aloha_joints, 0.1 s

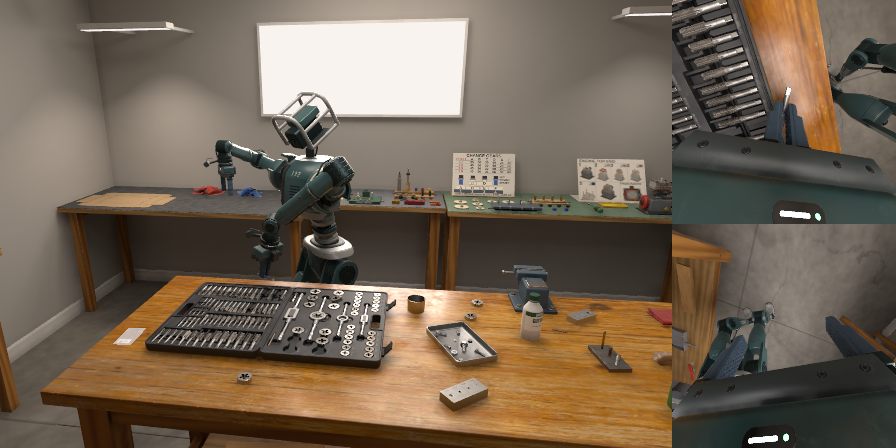R joints 136 88 -111 126 107 -109 41, 300 -368 241, 0 1 -100, 0 -100 -1, 110. L joints -31 122 4 126 -74 36 -28, 357 293 70, 12 -25 -96, -90 -43 0, 7. Torso joints 454. Base. Camera 872 1869 756, -44 -85 -29, -89 46 -1
[-0.540, 2.124, 0.073, 2.205, -1.286, 0.625, -0.480, 0.06, 2.379, 1.539, -1.939, 2.204, 1.868, -1.902, 0.712, 1.00, 0.454, 0.000, 0.000, 0.000]

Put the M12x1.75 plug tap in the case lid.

[-0.541, 2.048, 0.113, 2.150, -1.215, 0.734, -0.749, 0.00, 2.380, 1.540, -1.939, 2.204, 1.867, -1.903, 0.712, 1.00, 0.454, 0.000, 0.000, 0.000]
